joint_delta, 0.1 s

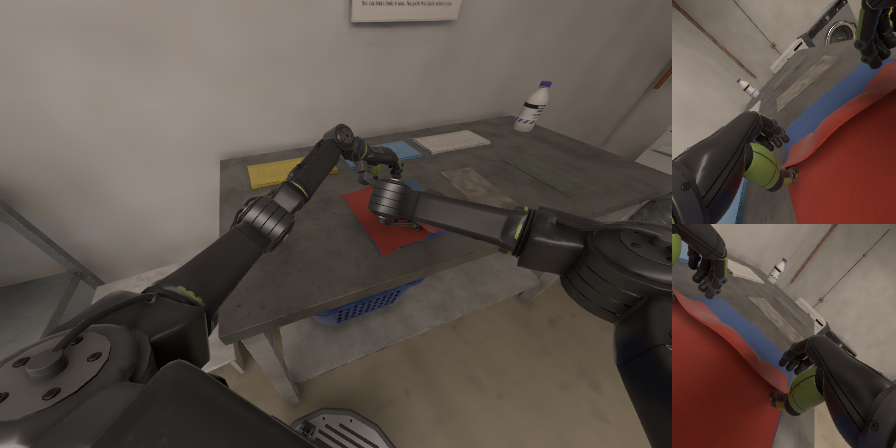R joints 93 -2 -101 75 -139 101 -72, 591 15 894, 29 -20 -94, 79 -49 35, 41, tips 15 19 124, 21 75 126, 4 75 125, -13 75 122, -27 77 109. L joints 70 16 -30 42 71 -60 -49, 733 153 894, 29 -19 -94, -61 72 -33, 40, tips 15 -19 124, 21 -74 126, 4 -74 126, -12 -75 122, -27 -77 109. Torso joints 320. Camera 99 37 1293, 66 31 -69, 42 -91 0

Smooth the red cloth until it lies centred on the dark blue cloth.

R513498507504509509495499t500500500i500500500m500499500r500500500l500500500 L504507500520496488518501t500500500i500500500m500500500r500500500l500500500
